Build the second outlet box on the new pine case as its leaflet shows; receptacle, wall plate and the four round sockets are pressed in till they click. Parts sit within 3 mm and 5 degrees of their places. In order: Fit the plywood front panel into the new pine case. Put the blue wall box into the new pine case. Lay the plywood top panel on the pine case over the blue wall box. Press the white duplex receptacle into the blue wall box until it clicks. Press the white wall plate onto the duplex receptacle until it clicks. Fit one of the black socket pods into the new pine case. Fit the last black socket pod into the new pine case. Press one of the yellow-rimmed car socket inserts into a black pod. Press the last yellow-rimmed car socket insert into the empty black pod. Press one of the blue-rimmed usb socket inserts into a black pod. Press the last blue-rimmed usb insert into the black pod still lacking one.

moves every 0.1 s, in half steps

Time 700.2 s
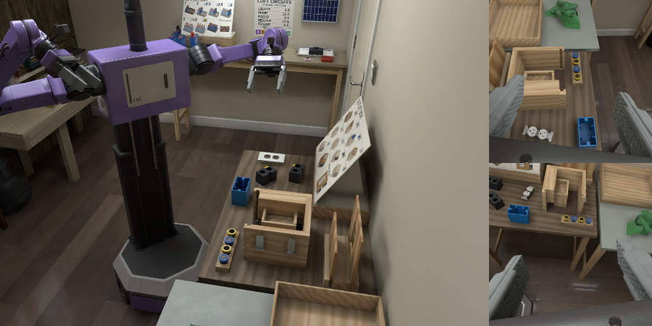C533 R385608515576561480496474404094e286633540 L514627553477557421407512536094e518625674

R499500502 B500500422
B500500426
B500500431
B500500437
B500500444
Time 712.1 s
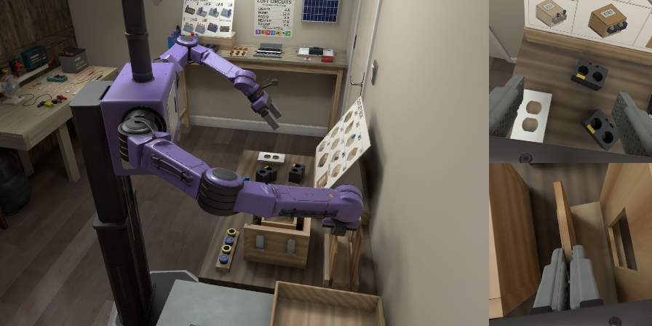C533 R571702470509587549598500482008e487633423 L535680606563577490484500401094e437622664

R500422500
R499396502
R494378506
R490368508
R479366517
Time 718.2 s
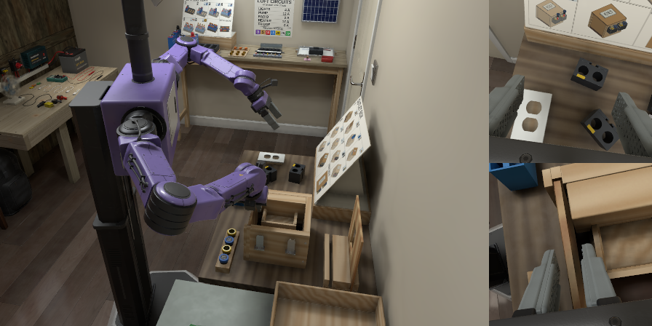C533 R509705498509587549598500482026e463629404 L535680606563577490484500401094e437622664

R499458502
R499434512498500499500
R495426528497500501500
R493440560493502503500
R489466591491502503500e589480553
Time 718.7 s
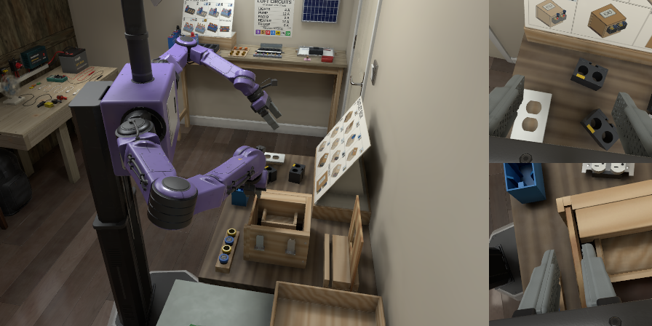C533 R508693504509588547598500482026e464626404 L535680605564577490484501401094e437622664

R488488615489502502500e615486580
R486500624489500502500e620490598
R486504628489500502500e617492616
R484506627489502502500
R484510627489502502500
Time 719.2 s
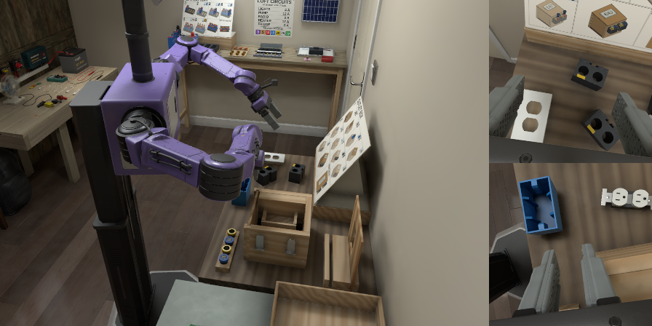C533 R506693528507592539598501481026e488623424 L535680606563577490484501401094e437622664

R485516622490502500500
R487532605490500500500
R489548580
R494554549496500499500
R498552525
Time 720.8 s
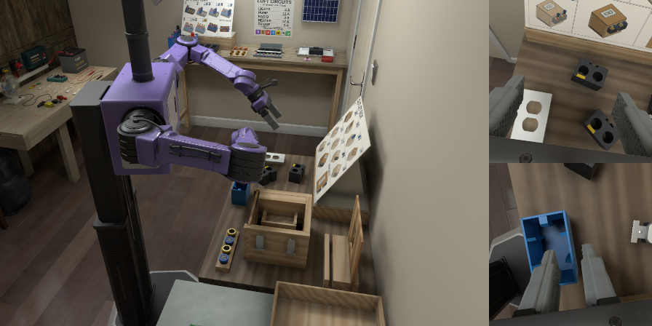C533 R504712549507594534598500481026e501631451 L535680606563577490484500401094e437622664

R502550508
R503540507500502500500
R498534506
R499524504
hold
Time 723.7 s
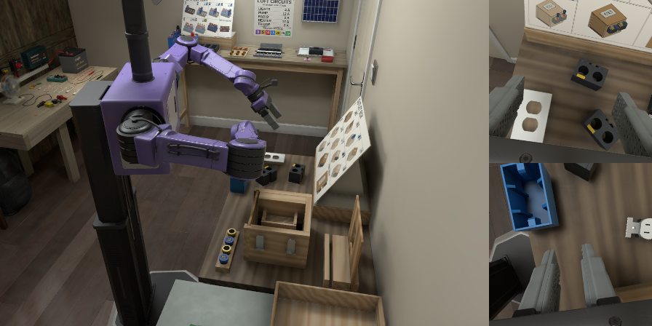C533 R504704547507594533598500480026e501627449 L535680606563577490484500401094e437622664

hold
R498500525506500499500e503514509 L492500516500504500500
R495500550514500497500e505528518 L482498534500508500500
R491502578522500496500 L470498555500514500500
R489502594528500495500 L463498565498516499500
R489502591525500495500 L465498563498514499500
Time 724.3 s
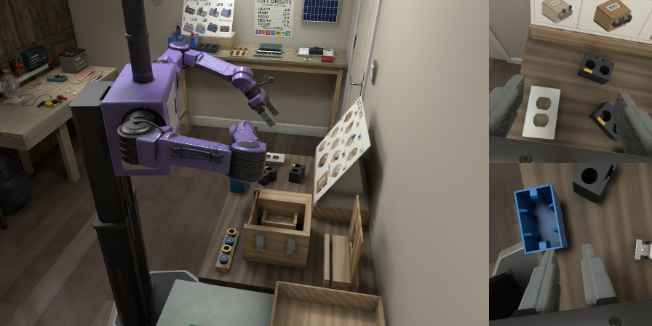C533 R503705557508590542598500480026e502632453 L531680613563577486478500402094e426630665

R491502574518500495500 L471500553500510500500
R493500546 L482500534
hold
hold
hold
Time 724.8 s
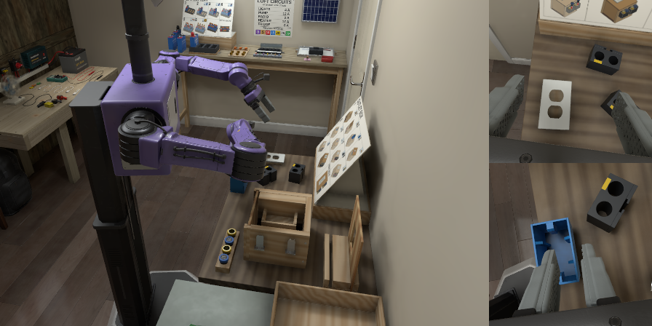C533 R502705567510587549598500480026e503636459 L528680620562577483474500404094e417636664

hold
R501516506
R503534509
R503552514500498500500
R502558516
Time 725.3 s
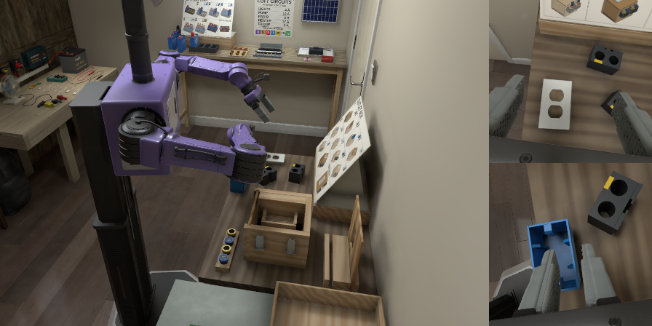C533 R502710569510587549598500480026e503638461 L528680620562577483474500403094e417636664

R503554514
R501546513
R502538511
R502534508
hold
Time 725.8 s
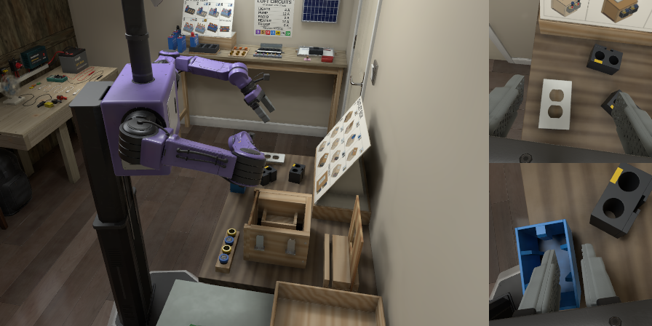C533 R503719571510587549598500481026e502644465 L528680620562577483474500403094e417636664

R501512503
hold
hold
R500500500
R500500500500500500474
hold
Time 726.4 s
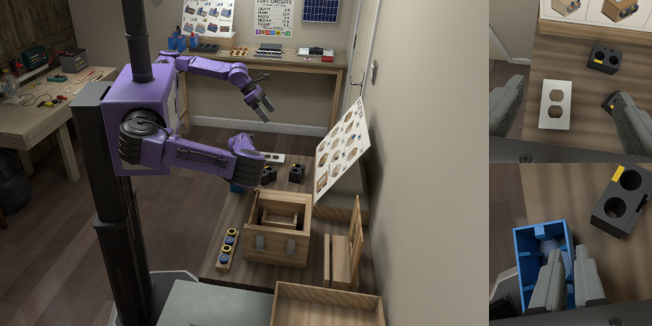C533 R503720571510587549598500481002e502645465 L528680620562577483474500403094e417636664

hold
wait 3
R500478500500502500500
R501454498500506500500
R501424498500514500500
R503402495500524500500
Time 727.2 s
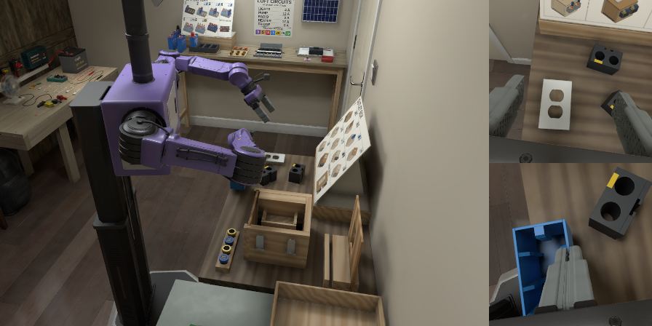C533 R503714571511587549597500478002e502641464 L528680620562577483474500403094e417636664

R508384488500536500500
R511374476500544500500
R519376455500552500500
R526384433500556500500
R533402411500558500500
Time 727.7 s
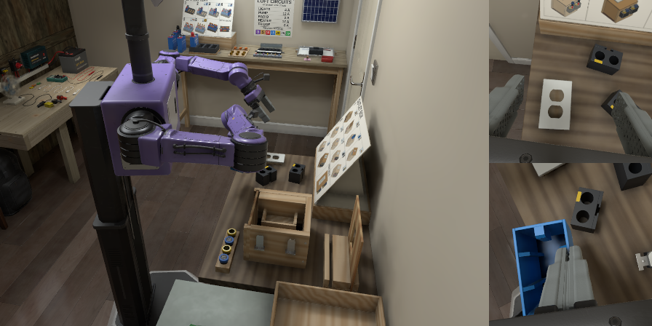C533 R506690565525586543586500450002e503628459 L528680620562577483474500403094e417636664

R538420393499560502500
R544442378499564502500e477462417
R546460367499566502500e471474408
R547474363500566500500
R548482361498566499500
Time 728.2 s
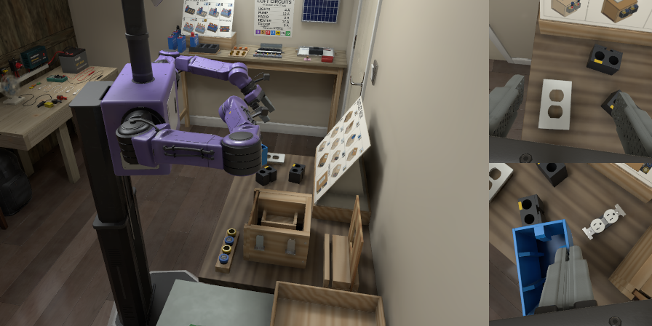C533 R514678541541586529557501418002e498620442 L528680620562577483474500403094e417636664

R547486360497566501500
R547486360497564501500
R545486359499562502500
R545486359500560500500
R543486358500558500500
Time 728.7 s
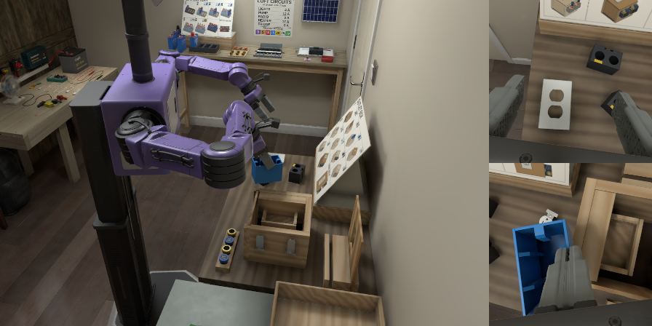C533 R523675513549587509517501401002e488617425 L528680620562577483474500403094e417636664

R541492361497554501500
R536510379497546501500
R529532404497540501500
R518548437500528500500
R509552465500518500500
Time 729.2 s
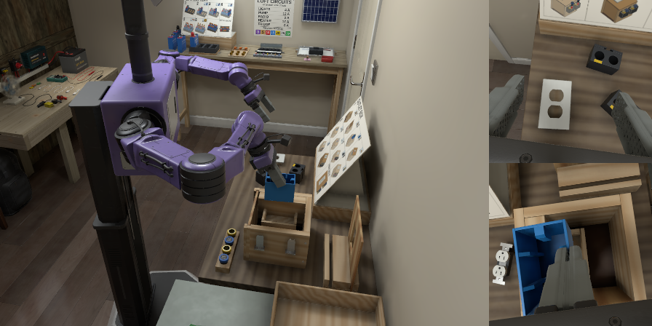C533 R530678491549587493486500401002e479619415 L528680620562577483474500403094e417636664

R503538485
hold
hold
hold
hold
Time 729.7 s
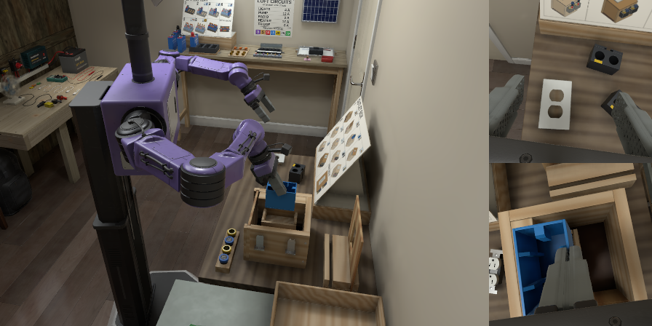C533 R530683489549587491482500402002e479621415 L528680620562577483474500403094e417636664

R500516500
R501532498
R502544501
R502546501e507526504
R501542503
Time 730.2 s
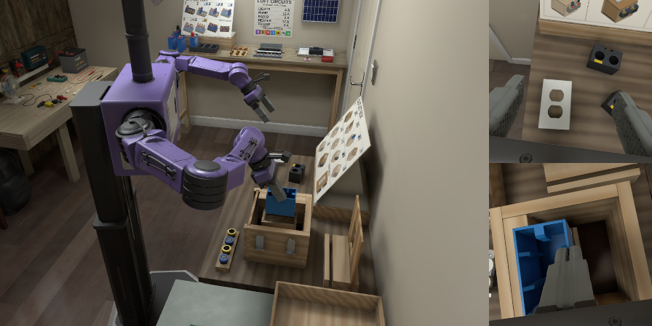C533 R531690489549587491482500402002e480623415 L528680620562577483474500403094e417636664

R501536503
R499532502
R499530502
R499528502
R499526502
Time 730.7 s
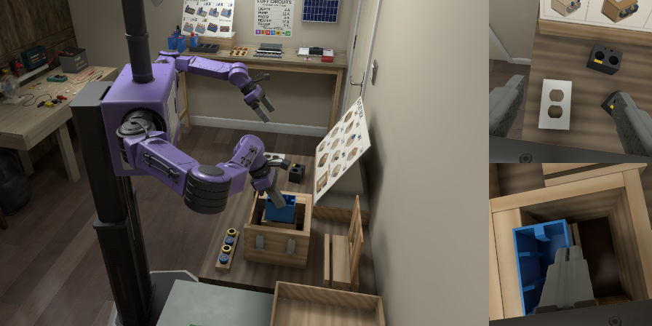C533 R531696489549587491482500402002e481626416 L528680620562577483474500403094e417636664

R500518500
hold
hold
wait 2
R500508500
R500516500
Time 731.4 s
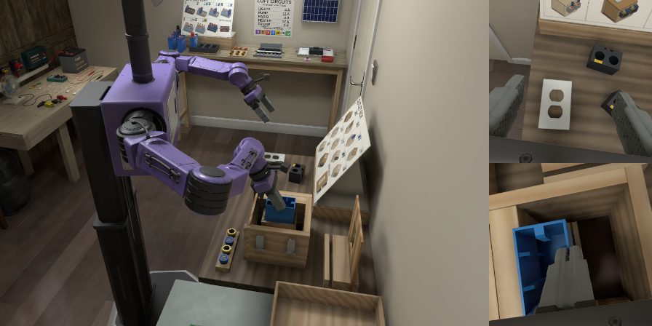C533 R531698489549587491482500402002e481627417 L528680620562577483474500403094e417636664

R500522500
R500522500
R500516500
hold
hold
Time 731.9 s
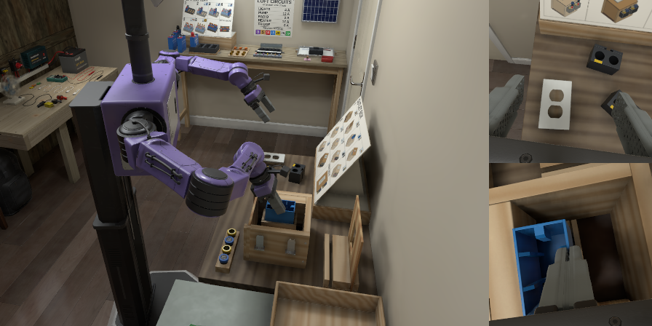C533 R531702489549587491482500402002e482629417 L528680620562577483474500403094e417636664

hold
R500502500498500499516
hold
R500502500
hold
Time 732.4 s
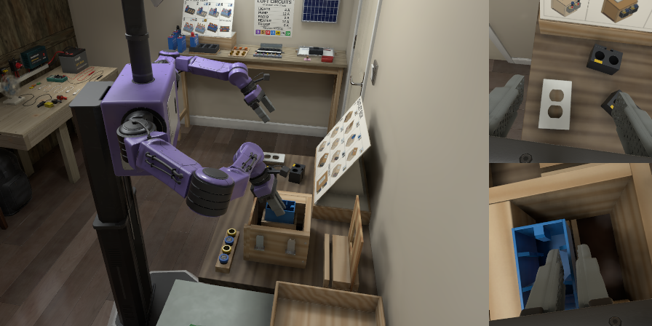C533 R531702489550586491482500402018e482629417 L528680620562577483474500403094e417636664

hold
hold
R500480500
R504458498500496500500
R519440486500482500500
R538434473500464500500
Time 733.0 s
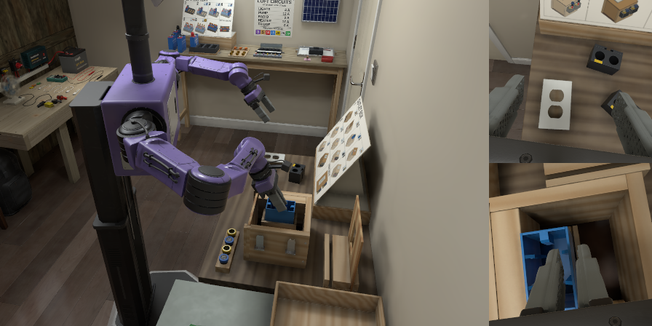C533 R532696488550586493487499401018e481627416 L528680620562577483474500403094e417636664

R558440457502448501500
R572450447502440501503
R577460443502434501500
R576464445500432500500
R573464446501432498500
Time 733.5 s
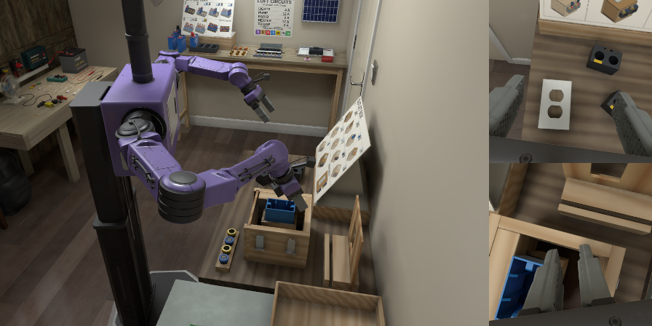C533 R546686478547587515530500405021e468624407 L528680620562577483474500403094e417636664

R569464448501432498505
R566466448501430498500
R566466448501430498500
R568466447501430498500
R569466445501430498505
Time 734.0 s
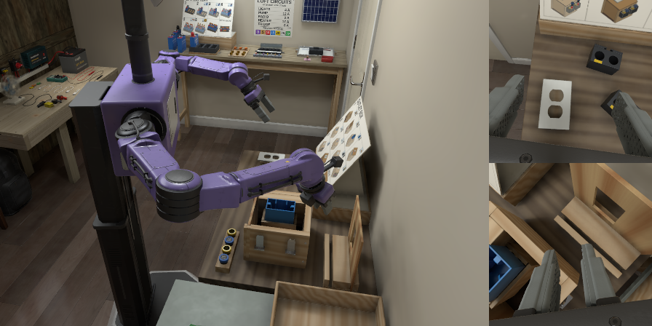C533 R560680467535587535571500429031e467623406 L528680620562577483474500403094e417636664

R570464443501430498500
R571462442501432498500
R571462442501438498500
R567466444501446498500
R559470453501460498500
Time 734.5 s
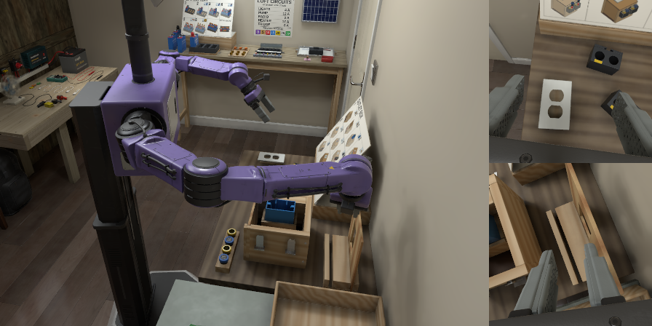C533 R574673455517587547594501466031e480621416 L528680620562577484474500403094e417636664

R545476463501474498500
R528484476
hold
hold
hold
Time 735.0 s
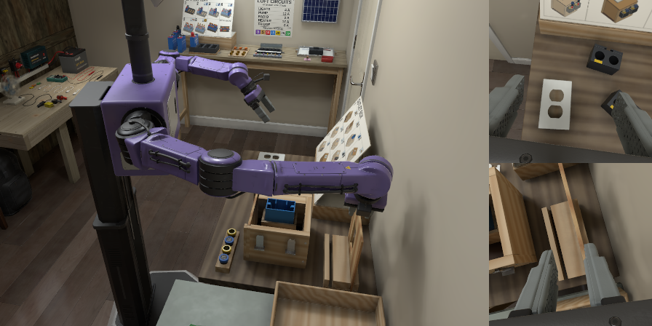C533 R579670451513586549596500474031e487621424 L528680620562577483474500403094e417636664

hold
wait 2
B500500502
B500500511
B500500525
R501500503 L498500503 B500500534
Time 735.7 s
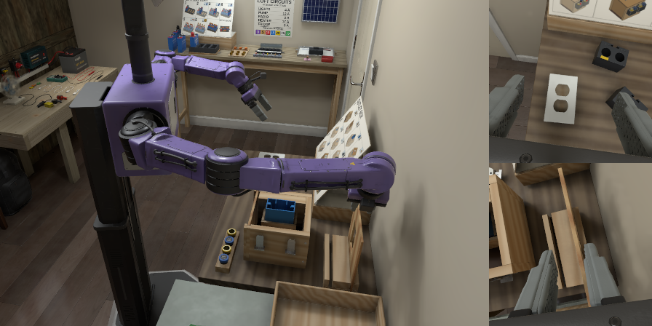C533 R582670459511586549598500478031e491621426 L523679625563577487478501402094e413636664

R501500506 B500500530
B500500515
R499500497 L501498496
R498500492500500500500
L502498494
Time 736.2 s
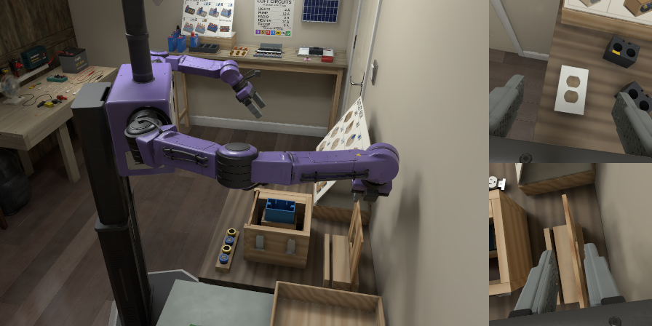C533 R585670466509587549598500482031e497621431 L519679629563577489482500402094e405636664

R500500500
hold
hold
hold
hold
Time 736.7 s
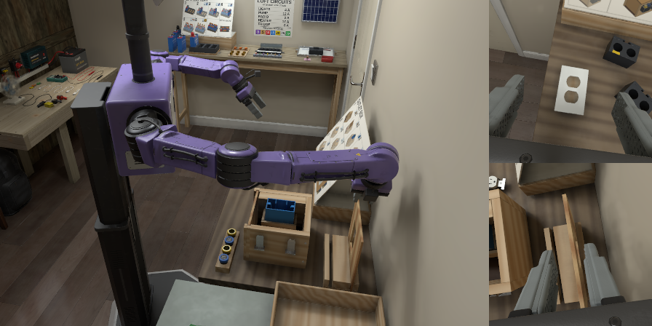C533 R585670466509587549598500482031e497621431 L519680630563577489482500402094e406636664

R499522497
R500542500
R500558500
R500560500
R501556498
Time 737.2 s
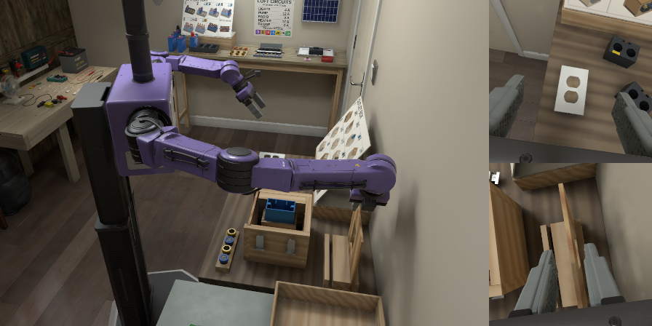C533 R585679466509587549598500482031e497624431 L519680630563577489482500402094e406636664

R500550500
R500544500
R499540502
R500528500
hold
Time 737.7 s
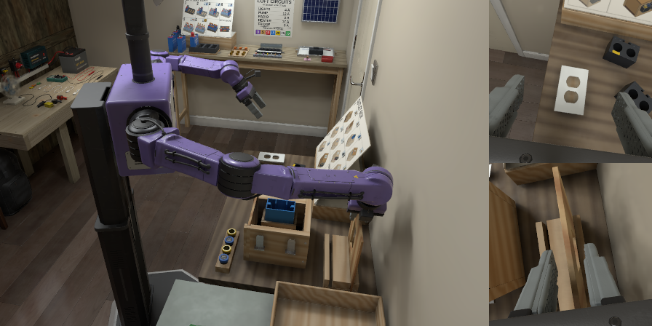C533 R585687466509587549598500482031e497628432 L519680630563577489482500402094e406636664

hold
hold
R500500500500500500469
hold
hold
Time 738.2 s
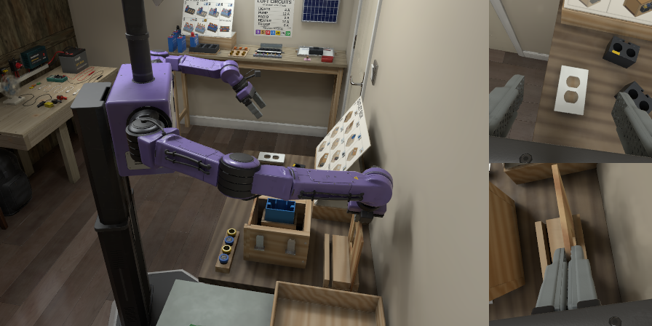C533 R585688466509587549598500482005e497628432 L519679630563577489482500402094e406636664

hold
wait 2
R500480500 L505498475498508496500
R499458502 L513496449498516492496
R496428502 L522492411497530483500
R491408506 L526488383494542477492
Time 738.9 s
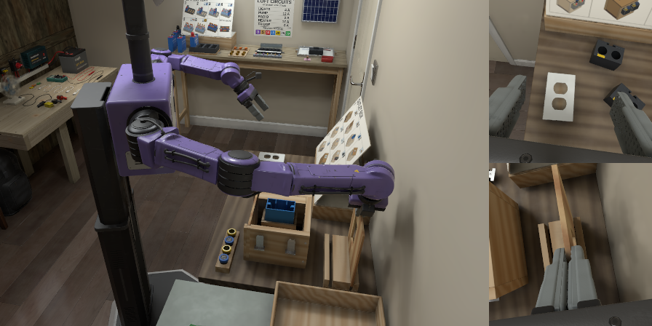C533 R585681466509587549598500482006e497626431 L522679621566573482472501404082e408635665

R472396520 L529486365489552473500
R454396536 L528484359484558470490
R434402547 L525484360481562470500
R421408553 L522486365479564471490
R416418552 L519486375477560473500e588470495
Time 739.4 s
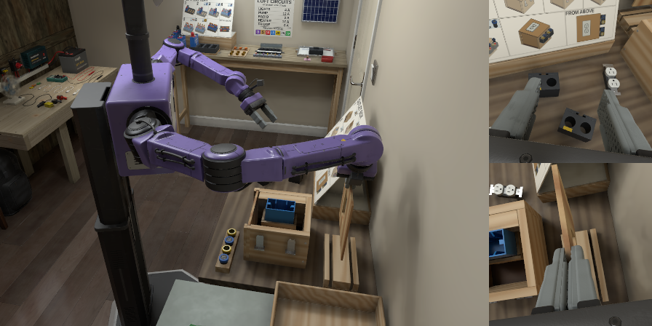C533 R574661474509587549598500482006e490617423 L527676592563557447436500424062e422625666

R414428548 L521486386478554475491e585500492
R411434546e471488471 L520486388476554479500e583528488
R402436545e452490460 L518484384473556479490
R395438545 L517480379469560479500
R388440545 L515476375465560481490e598584462
